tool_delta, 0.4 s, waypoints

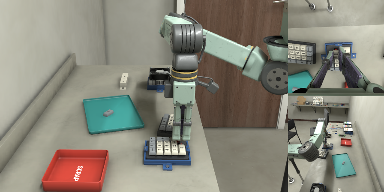R 93 433 781, -2 100 -1, -8 -1 -100, 14. Base. Camera 498, 0 39 92, 100 1 0

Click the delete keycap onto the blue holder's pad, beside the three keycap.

R501502503501502494496 B500500500
